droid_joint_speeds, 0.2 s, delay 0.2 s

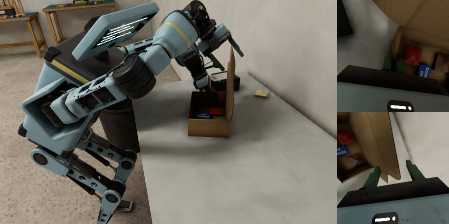R joints 150 13 -80 71 74 -91 -34, 673 -60 1093, 64 0 -77, 77 1 64, 70. L joints 139 30 -99 101 74 -76 73, 617 117 850, 47 0 -89, -1 -100 0, 9. Torso joints 255. Base. Camera 598 -923 1396, -16 84 -51, 99 15 -7

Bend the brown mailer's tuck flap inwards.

[-0.14, -0.08, -0.06, -0.11, -0.12, 0.12, 0.02, 0.79, 0.00, 0.00, 0.00, 0.00, 0.00, 0.00, 0.00, 1.00, 0.000, 0.000, 0.000, 0.00]
